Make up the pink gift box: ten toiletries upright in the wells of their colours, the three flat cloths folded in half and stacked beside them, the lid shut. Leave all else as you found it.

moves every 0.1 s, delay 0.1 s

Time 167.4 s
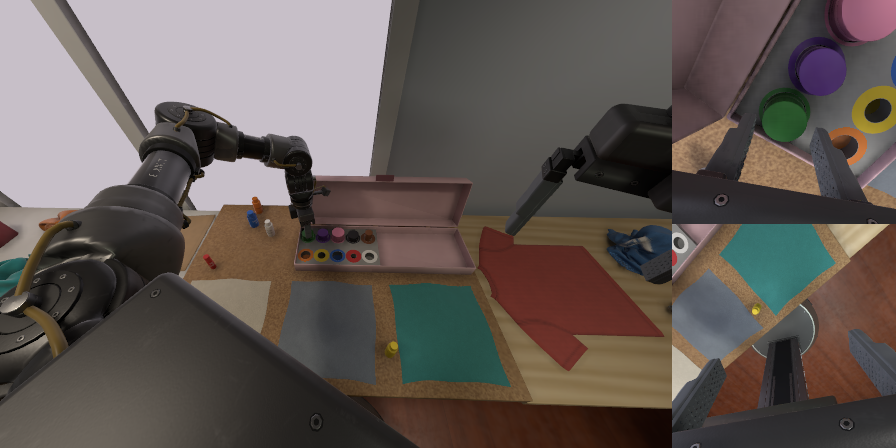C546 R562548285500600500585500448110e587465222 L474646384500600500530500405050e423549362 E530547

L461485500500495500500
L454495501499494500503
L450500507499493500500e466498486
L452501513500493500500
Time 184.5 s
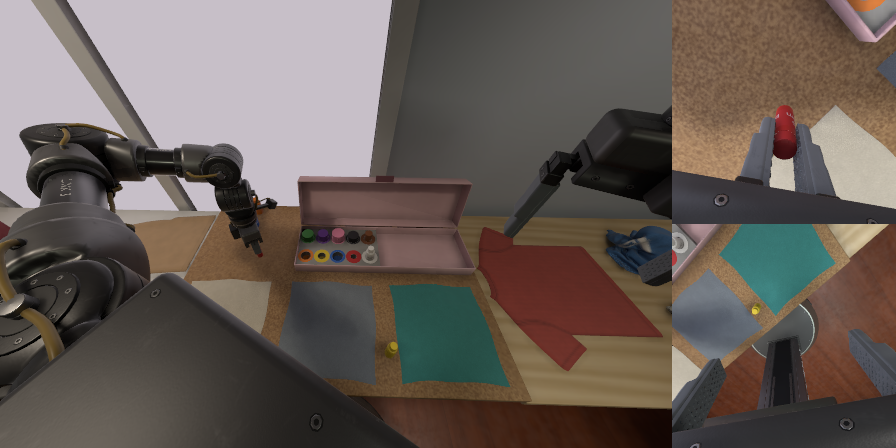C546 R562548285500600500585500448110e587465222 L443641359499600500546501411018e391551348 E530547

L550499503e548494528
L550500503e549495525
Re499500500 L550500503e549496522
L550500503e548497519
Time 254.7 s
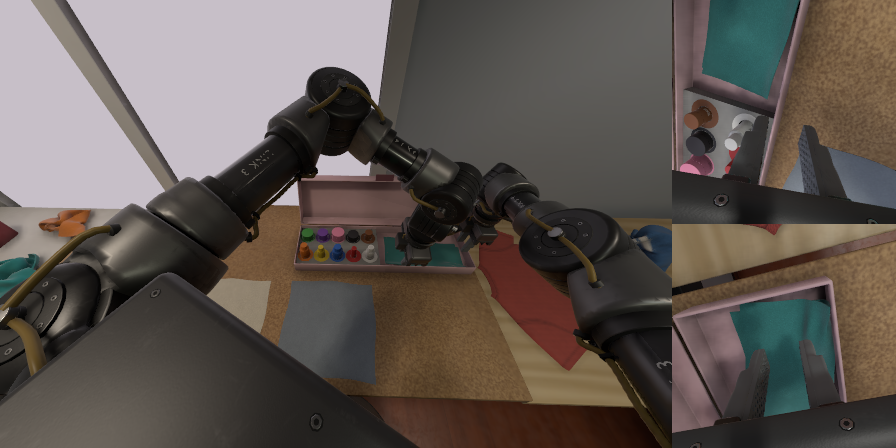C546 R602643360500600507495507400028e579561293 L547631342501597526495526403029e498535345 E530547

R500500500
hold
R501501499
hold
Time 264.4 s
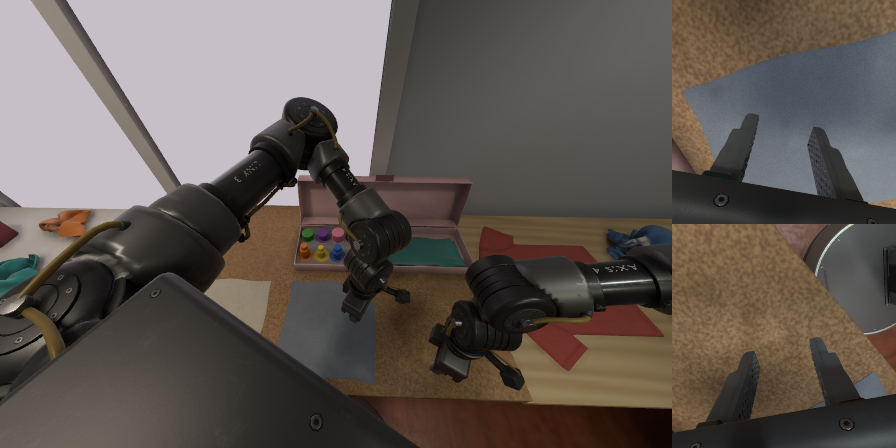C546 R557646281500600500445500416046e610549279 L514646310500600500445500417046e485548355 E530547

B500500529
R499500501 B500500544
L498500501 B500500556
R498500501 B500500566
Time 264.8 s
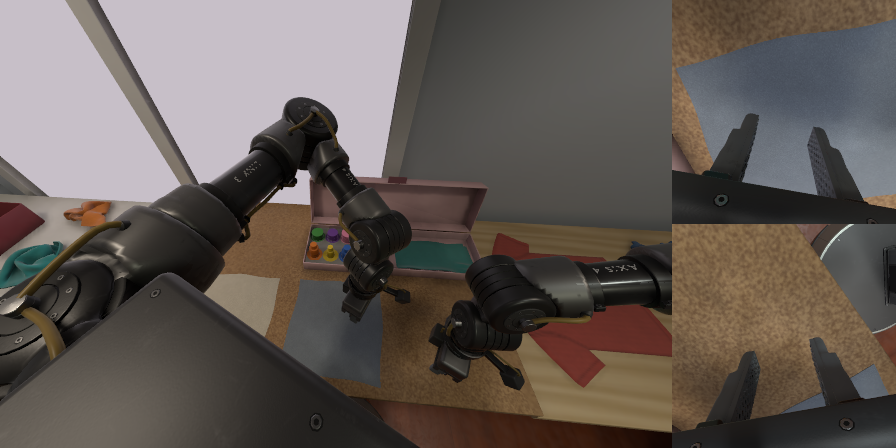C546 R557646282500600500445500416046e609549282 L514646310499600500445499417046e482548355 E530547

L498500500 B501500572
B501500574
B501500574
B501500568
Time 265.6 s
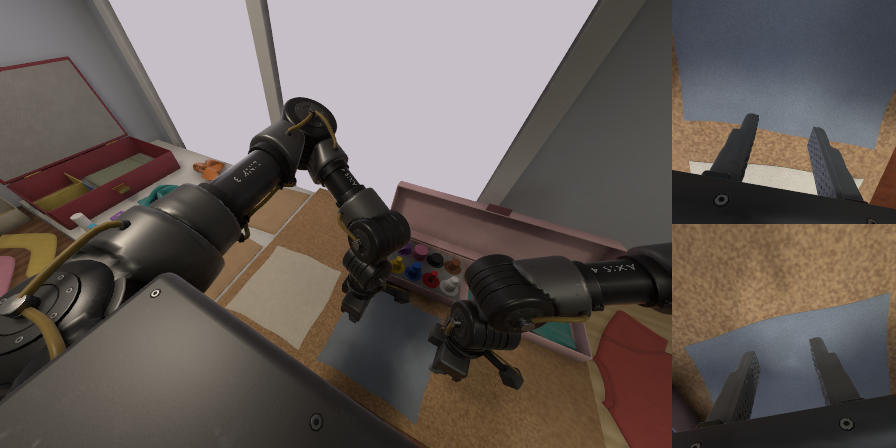C546 R557646281500600500445500416046e610549280 L514646310500600500445500417046e484548355 E530547

R501500499
hold
R501500499
hold
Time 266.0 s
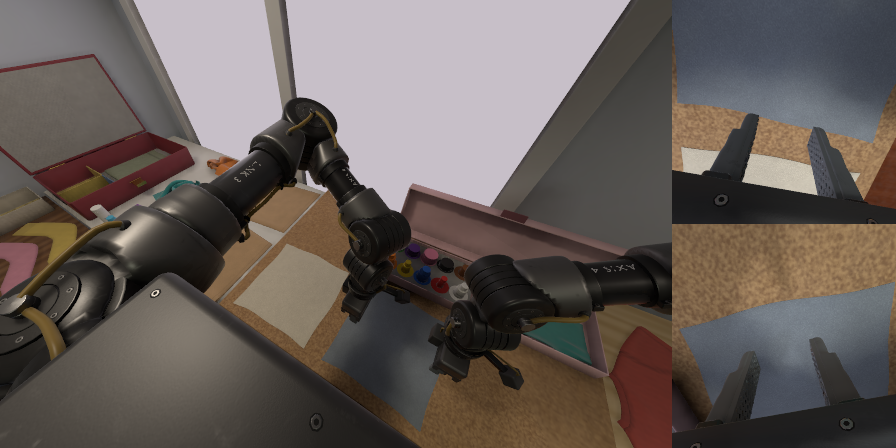C546 R557646281500600500445500416046e610549279 L514646310500600500445500417046e485548355 E530547

hold
hold
hold
R500506500 L500506500
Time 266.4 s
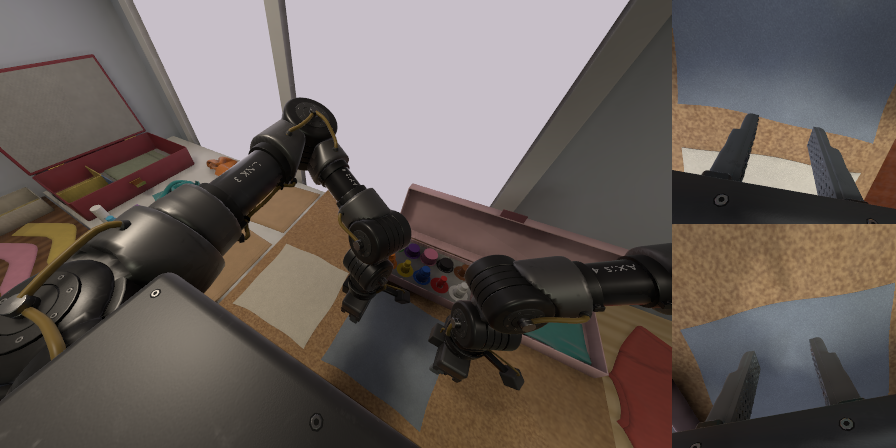C546 R557646281500600500445500416046e610549279 L514646310500600500445500417046e486548355 E530547

R500514500 L500514500
R499523500 L499524500
R499528501 L499528500
R500528500 L499528500
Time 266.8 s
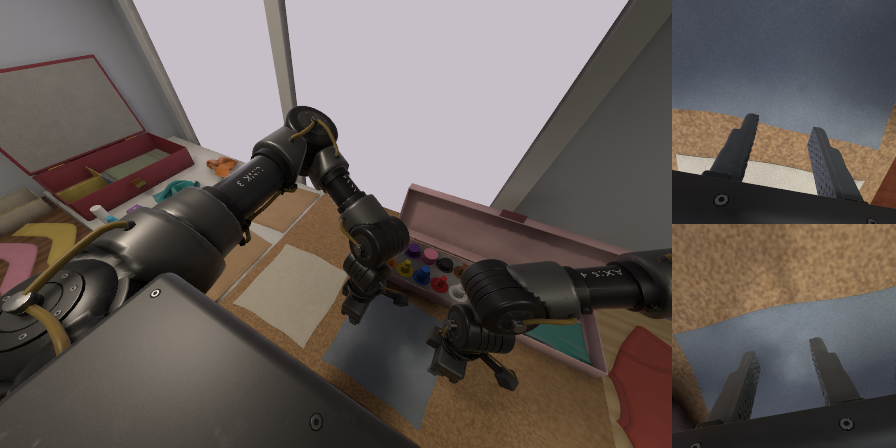C546 R557653281500600500445500416046e610557279 L514653310499600500445499417046e485556355 E530547

R500525500 L500525500
R500519500 L500520500
R500514499 L500514500
L500507500
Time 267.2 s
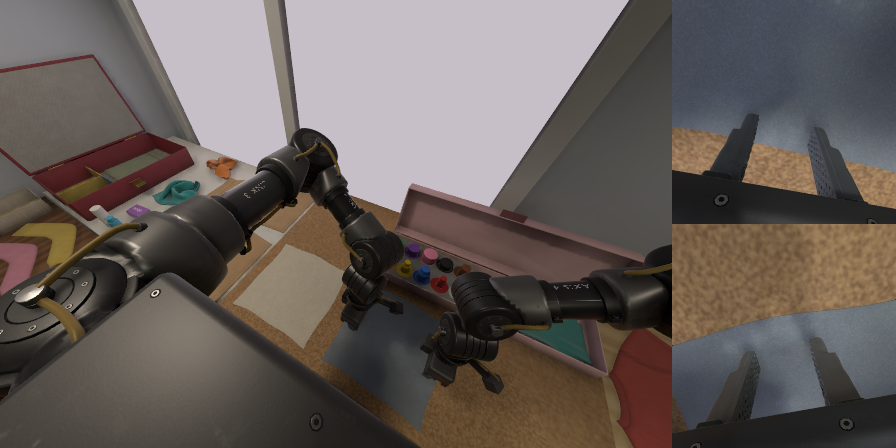C546 R556663282500600500445500416046e610564278 L514663310499600500445499417046e485564354 E530547

R499502500
hold
hold
hold
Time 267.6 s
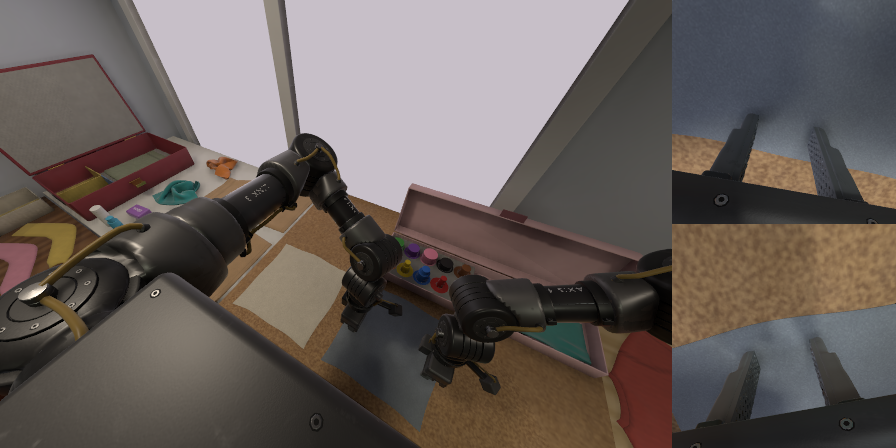C546 R556664282500600500445500416046e610565278 L514664310500600500445500417046e485564354 E530547

hold
R500501500 L500501500
R500502499 L500502500
R500503499 L499503500
R500503500 L499503500
R500503500 L500503500
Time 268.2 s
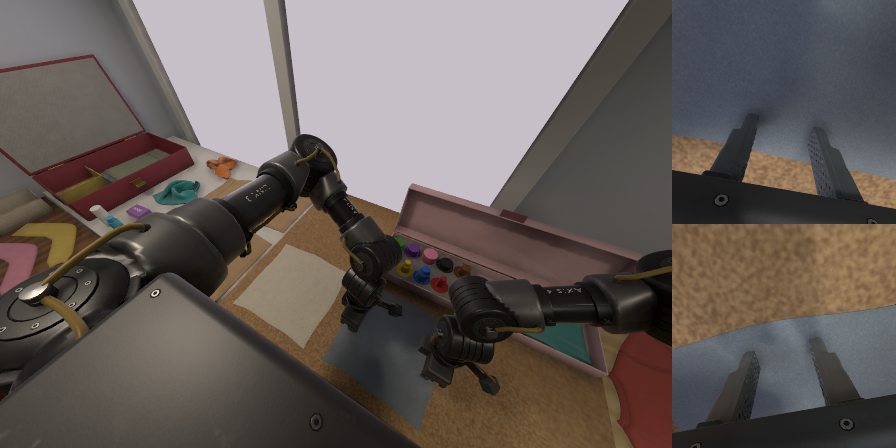C546 R556664281500600500445500416046e610566278 L514664310500600500445500417046e485565354 E530547

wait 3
L499502500
hold
hold
R501502501500501500493 L499502500500500500494
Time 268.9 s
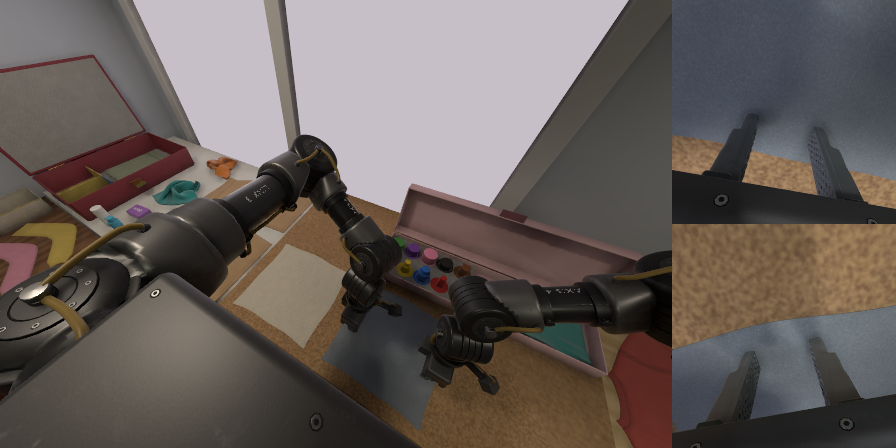C546 R556665282500600500445500416046e610566278 L514664310500600500445500417046e485565354 E530547

hold
hold
R500502500
R500502500500500500496 L500502501500499500495
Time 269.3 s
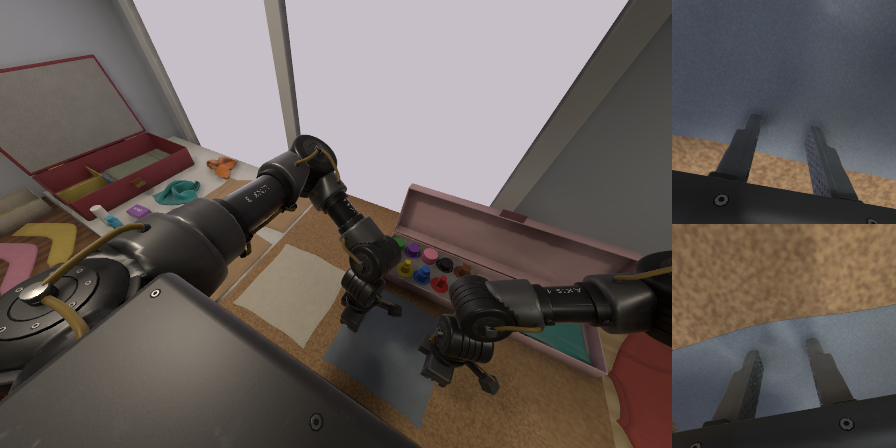C546 R556665282500600500445500417039e610566278 L514664310500600500445500417041e485565354 E530547

R500503500
L500502500500500500500
hold
R501502500500500500493 L500503501500500500495
hold
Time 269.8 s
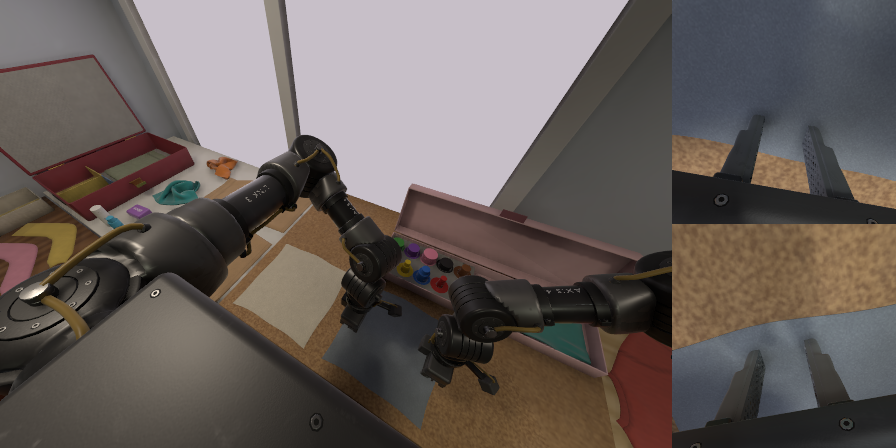C546 R556665282500600500445500417031e610566279 L514664310500600500445500417032e485565354 E530547

hold
L500502501
R501503501500500500496 L500502501500500500494
hold
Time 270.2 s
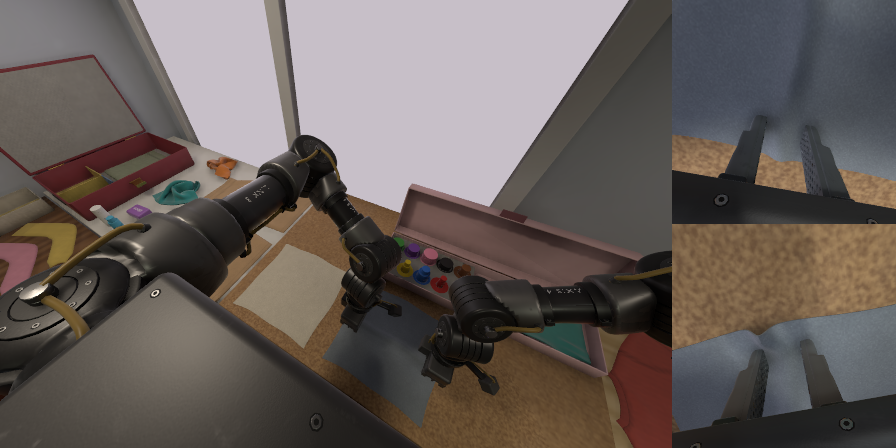C546 R556665282500600500445500417027e610566278 L514664310500600500445500417027e485565354 E530547

hold
R500502500
R500502500500500500494 L500503500500500500495
hold
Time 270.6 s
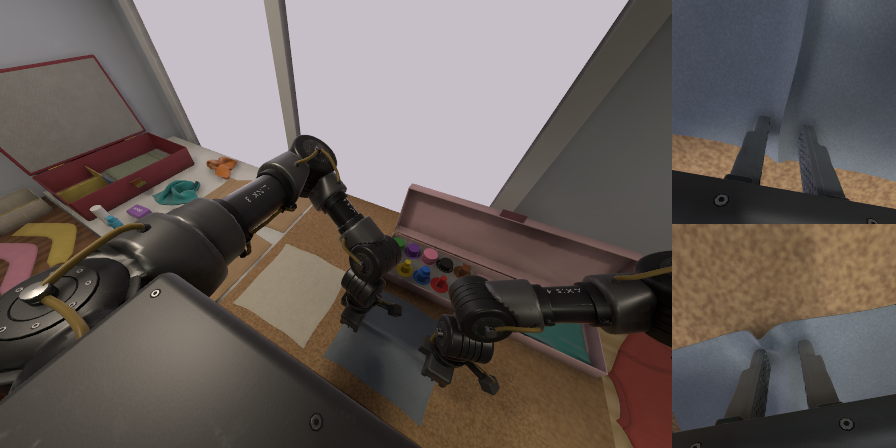C546 R556665282500600500445500417022e610566278 L514664310500600500445500417023e485565354 E530547

R501503501
L500502501
R501503501500500500494 L500502501500500500494
hold
R501502500
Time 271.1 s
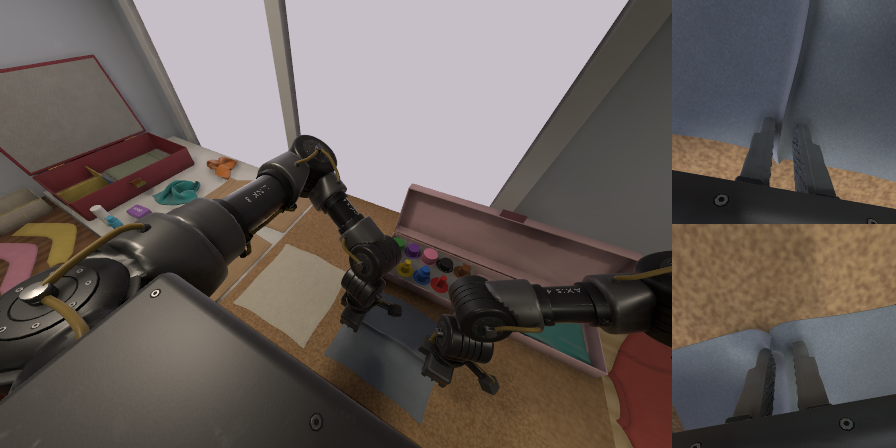C546 R556665282500600500445500417017e610566278 L514664310500600500445500417017e485565354 E530547

L500503501
R500502500500500500496 L500503501500500500495
R500503500
L500502500
hold
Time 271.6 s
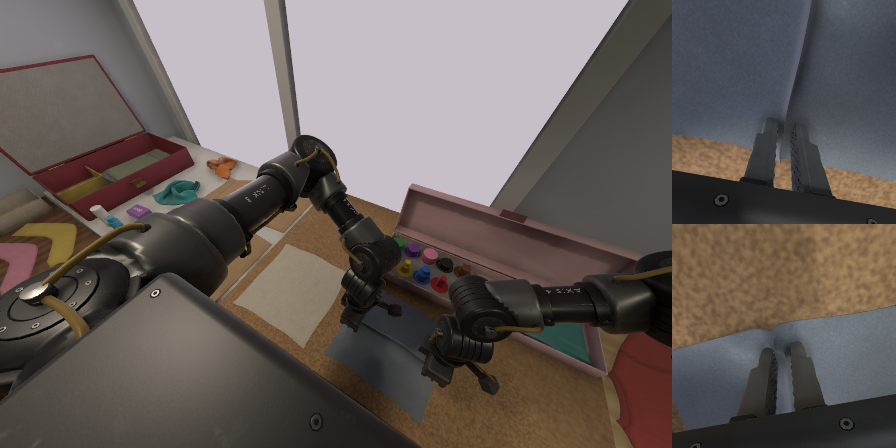C546 R556665282500600500445500417013e610566279 L514664310500600500445500417013e485565354 E530547

R500502500500500500495 L500502501500500500496
hold
L500503501
R501503500
R501503500500500500497 L500502501500500500497
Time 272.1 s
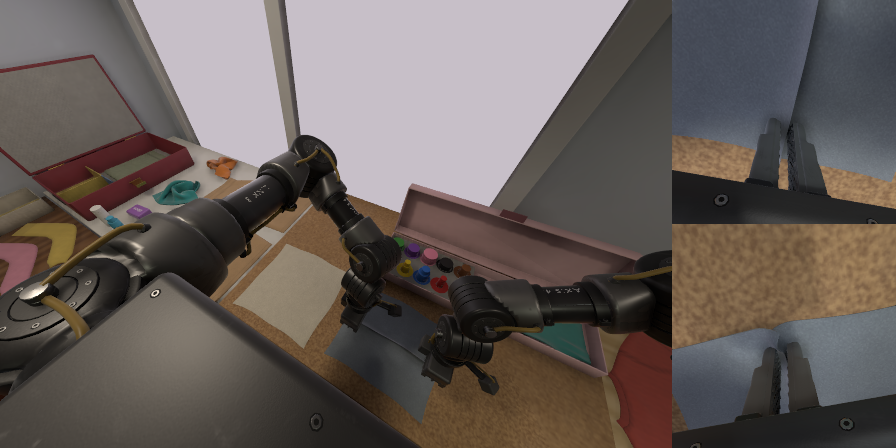C546 R556665282500600500445500416008e610566279 L514664310500600500445500417009e485565354 E530547

hold
R501502500500500500504 L500503500500500500504
hold
R501503501500500500495 L500502500500500500495
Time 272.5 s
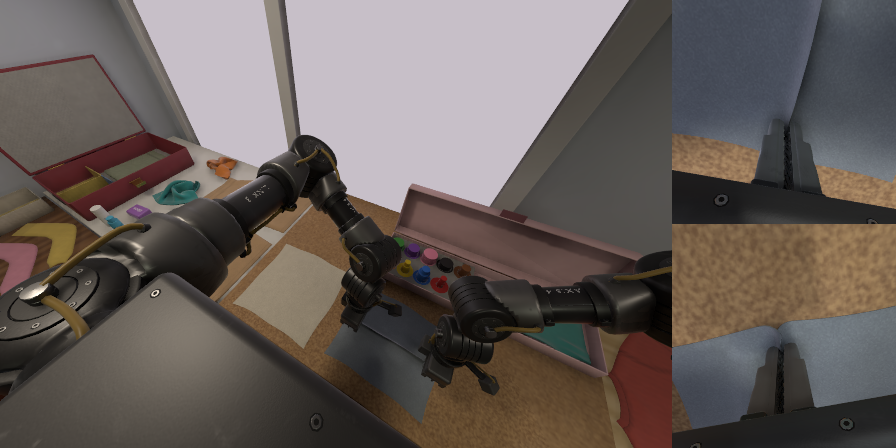C546 R556664282500600500445500416004e610566278 L514664310500600500445500417005e485565354 E530547

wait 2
R501502500
hold
L500503500
hold
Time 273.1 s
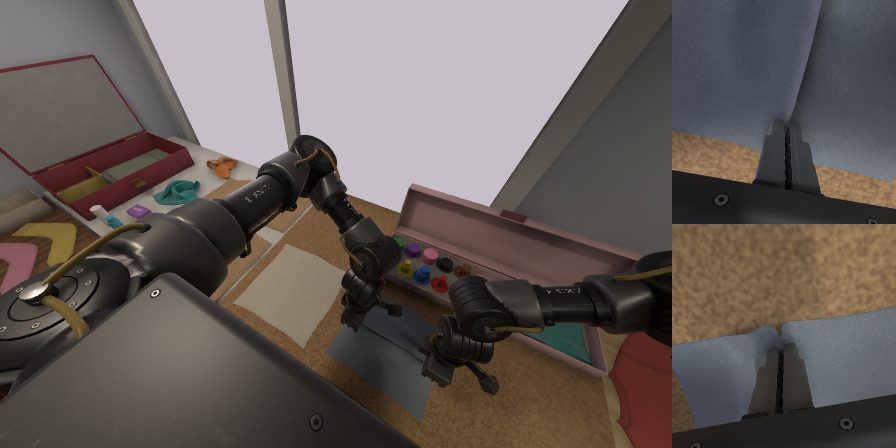C546 R556665282500600500445500416002e610566278 L514664310500600500445500417002e485565354 E530547

hold
R501499500 L500499500
R501495500 L500495500
R501489501 L500489500
R500484500 L499484499
R500480499 L499481499
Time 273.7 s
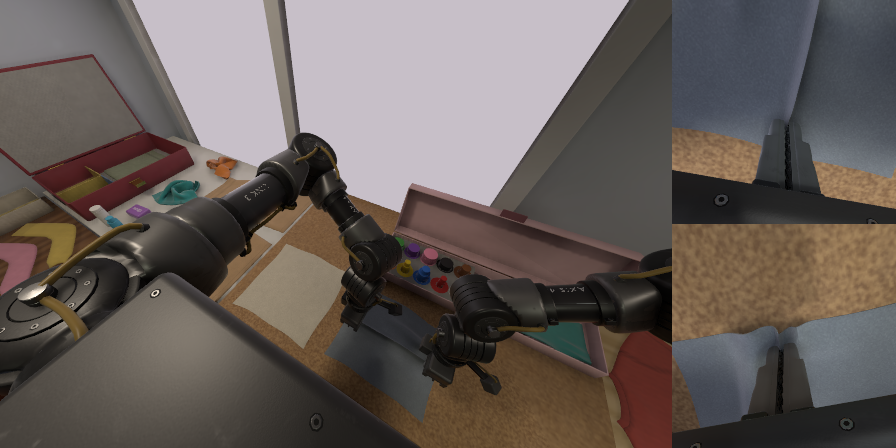C546 R556661282500600500445500416002e610562278 L514661310500600500445500417002e485562354 E530547

R500478499 L500478500
R500475500 L500475500
R500473500 L500473500
R500472500 L500472500
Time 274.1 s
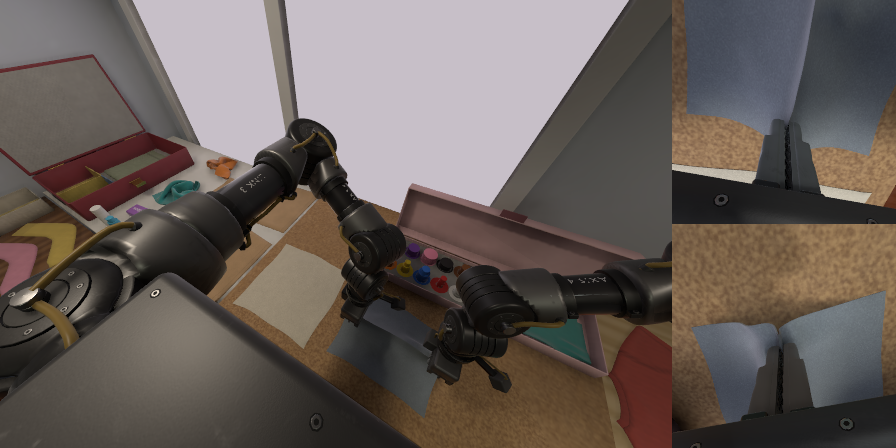C546 R556652281500600500445500416002e610554279 L514652310500600500445500417002e485554355 E530547

R499472500 L500471500
R500472500 L500472500e499472499
R501474500 L500475500e499472499
R501477502 L501477502e498477498
